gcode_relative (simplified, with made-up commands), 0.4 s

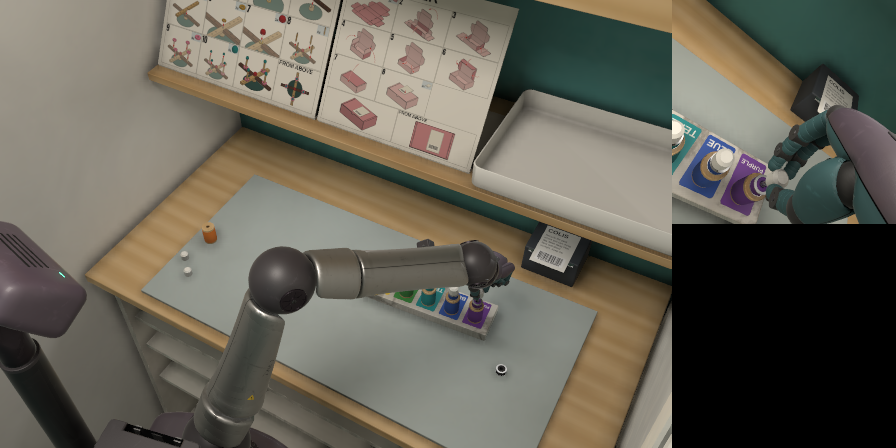R 518 -364 126, 0 0 -100, 98 -21 0, 10, tips 15 35 124, 24 59 125, 6 60 125, -10 43 56, -22 41 51. Base. Camera -416 -421 1277, 65 24 -72, 31 -95 -4

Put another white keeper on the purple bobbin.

G91 G1 X0.4 Y-0.1 Z-9.8 A0.3 B-2.2 C0.0 S0.0
